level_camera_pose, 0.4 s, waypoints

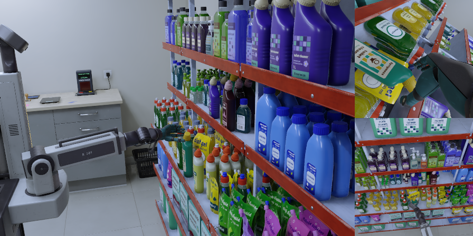R 5 610 1784, 98 18 -1, 1 1 100, 92, tips 15 -6 122, 21 100 120, 4 101 123, -12 101 119, -28 99 100. Base. Camera 832, -1 27 96, 100 4 0
R501652696598518499501501600092t500500500i500500500m500500500r500500500l500500500 B500500500

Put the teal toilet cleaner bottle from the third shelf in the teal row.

R507664695598518499501500600092m500499500
